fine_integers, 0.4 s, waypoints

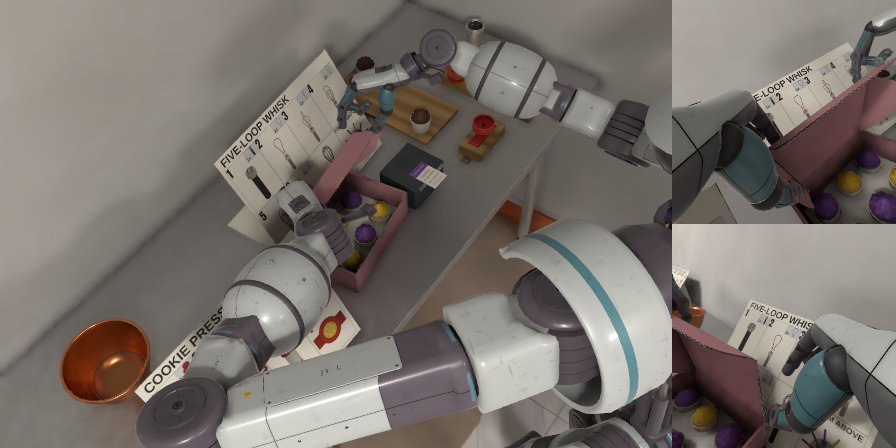R 764 148 1012, -16 50 -85, 55 76 34, 29, tips 22 24 154, 22 92 155, 9 54 93. L 583 354 1019, 33 -14 -93, -93 -20 -30, 30, tips 22 -23 154, 22 -93 155, 9 -54 93. Base. Camera -251 564 2159, 56 -18 -81, -43 -90 -10
76402,14765,101242,-7507,-26524,-6572,2874,2165,2395,15352,2218,9185,15486,876,5434,9296,58323,35447,101897,-22961,19111,-5264,2988,2162,-2322,15352,2152,-9264,15493,862,-5436,9300,0,0,0

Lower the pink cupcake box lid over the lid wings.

75112,15922,100970,-7621,-26498,-6571,2862,2179,2387,15354,2214,9195,15489,875,5387,9264,58401,35644,101193,-22972,19111,-5265,2958,2162,-2422,15252,2117,-9213,15487,859,-5438,9333,-10,-27,-5
